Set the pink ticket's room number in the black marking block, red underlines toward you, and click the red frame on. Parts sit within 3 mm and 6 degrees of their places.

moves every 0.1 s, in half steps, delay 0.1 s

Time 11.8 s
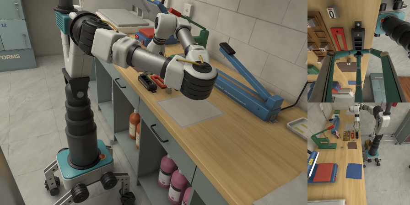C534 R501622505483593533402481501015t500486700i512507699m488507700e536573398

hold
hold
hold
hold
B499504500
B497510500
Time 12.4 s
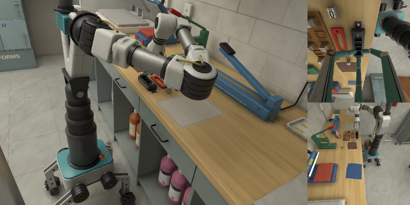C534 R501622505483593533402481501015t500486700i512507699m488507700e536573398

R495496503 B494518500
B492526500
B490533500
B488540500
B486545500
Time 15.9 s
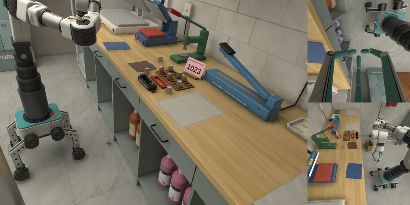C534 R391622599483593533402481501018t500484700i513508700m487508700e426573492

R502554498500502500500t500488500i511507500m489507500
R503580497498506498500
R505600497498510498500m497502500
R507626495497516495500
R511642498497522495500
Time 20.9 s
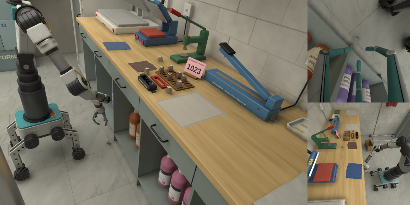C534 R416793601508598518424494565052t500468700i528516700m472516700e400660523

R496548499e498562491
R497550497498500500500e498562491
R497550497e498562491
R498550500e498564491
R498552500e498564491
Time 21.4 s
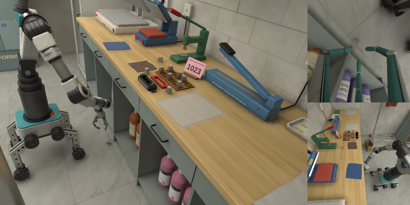C534 R416804601508598517424495565052t500468700i528516700m472516700e400672521

R500548502e498564491
R500550500e498564491
R498550502e496564491
R498550500e496564491
R500550502e494564492
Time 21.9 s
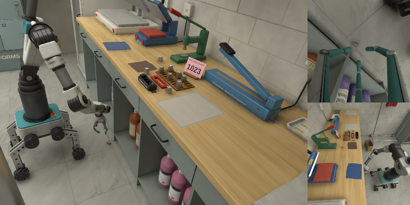C534 R416816601508598517424495565052t500468700i528516700m472516700e399689518

R502550500e491564494
R502550500e489564493
R502548500e487564493
R502548502e485564493
R503544503502500498500e483564492
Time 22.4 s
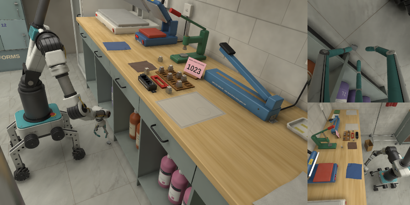C534 R416826601508598517424495565052t500468700i528516700m472516700e398700517

R505536505e482562490
R505526503e479554491
R507514506501500496500e476538497
R507502506e480522499
hold
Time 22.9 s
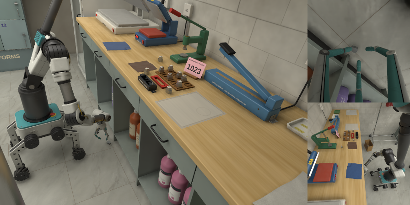C534 R418832602509598518424495565052t500468700i528516700m472516700e394711515

hold
hold
R500502500
R506506501
R513514507
R520524511500500502500
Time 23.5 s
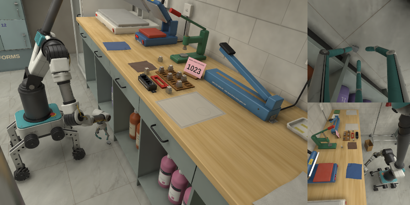C534 R418833602509598518424495565052t500468700i528516700m472516700e392713515

R524536514
R529542515498500502500
R529546515
R527546514
R521538509
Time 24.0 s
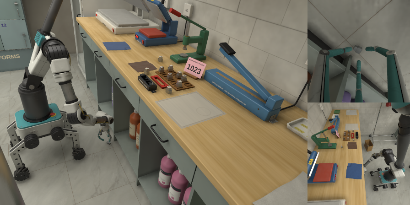C534 R424841605508598517424495565052t500468700i528516700m472516700e395715525

R515526507500500500500
hold
R503504503
hold
hold
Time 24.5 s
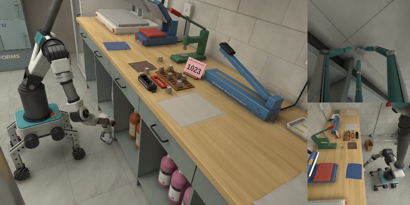C534 R427846606508598517424495565052t500468700i528516700m472516700e396716529

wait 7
R500500498
R500504500500502500500
R500508500
R498510502
R498512500
R498512500
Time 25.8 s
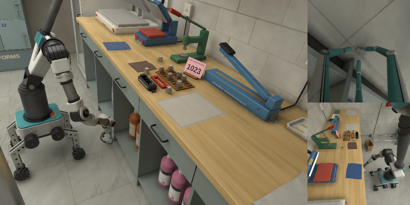C534 R427847606508598517425495565052t500468700i528516700m472516700e396717530

R498512502
R498512502
R498510500
R500508500
R500508498
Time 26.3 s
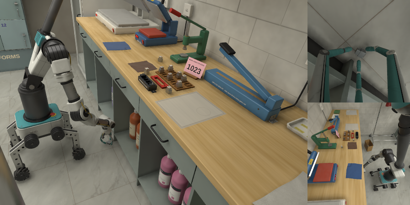C534 R426850606508598517425495565052t500468700i528516700m472516700e395717533

R500506500
R500506500
R500504500
R500504502
R500502502
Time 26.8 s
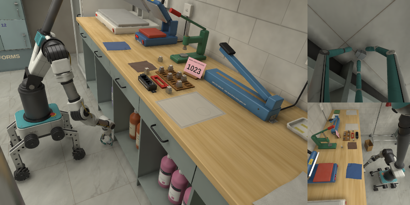C534 R427852606508598517425495565052t500468700i528516700m472516700e395718534

R500502502
R500502500
R500502500
R500504500
R500496500
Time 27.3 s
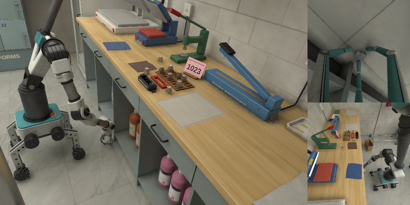C534 R427853606508598517425495565051t500468700i528516699m472516700e396718536

R500496498i501500501
hold
hold
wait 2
R500498500498500502500t500505500i496497500m505497500
Rt500511500i491494500m510494500
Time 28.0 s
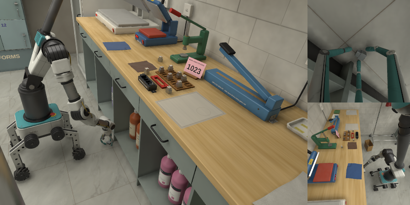C534 R427853606508598517425495565052t500468700i528517700m472516700e395718535

R502500502495500503500t500503499i496497499m504497499
R499500504t500508498i490494497m510494497
R499498504495500503500t500511497i487492496m513493496
R500498502
hold
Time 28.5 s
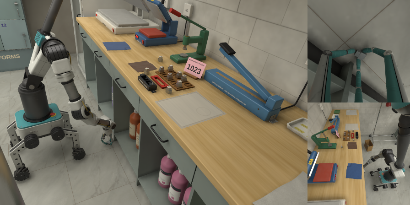C534 R427854607506599514425495566026t500482697i519509698m482508698e397718538

R500498502m511496497
hold
hold
R500492500i489496497
R498486500
R495472497
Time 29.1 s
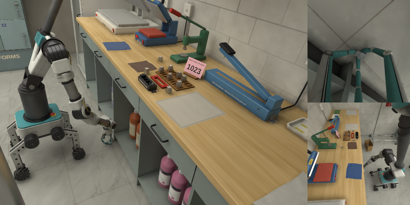C534 R427853607506599514425495566026t500483697i519509698m482508698e397718538

R491458494500500498500
R486442491503500497500t500503499
R478432489505500497500i488497497
R475424484505500497500m511497497
R471424483505500497500
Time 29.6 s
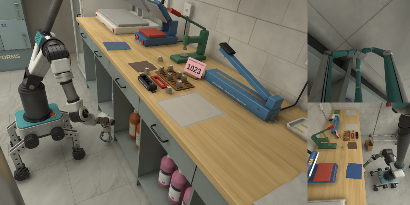C534 R424842605507598516425495566026t500483697i518509698m482508698e395716525

R471430483503500497500
R473442484503500497500
R480456489
R488470491
hold
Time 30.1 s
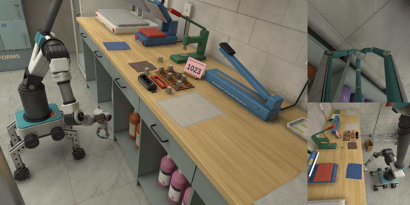C534 R419831602509598518425495566026t500483697i518509698m482508698e392713515

R497492497
R498496500
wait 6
R500498502
hold
Rm511498497
R500496502
hold
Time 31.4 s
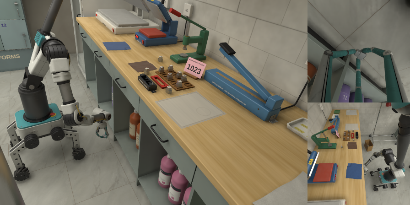C534 R419830602509598518425495566026t500483697i519509698m482509698e392712514

hold
R500494500t500503500m511497497
R503486503i487497497e495494503
R505476503500500498500e485486503
R505462505e476476505
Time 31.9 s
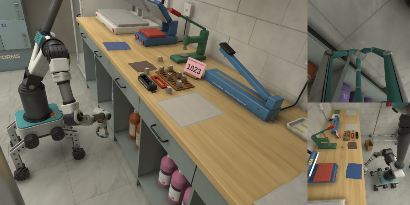C534 R419828603510598518425495566026t500483698i518510699m482509698e391712514

R503452503500500498500e472466506
R503440503e472458504
R502432500500500498500e473452502
R500432500e477450503
R500438502e480450506
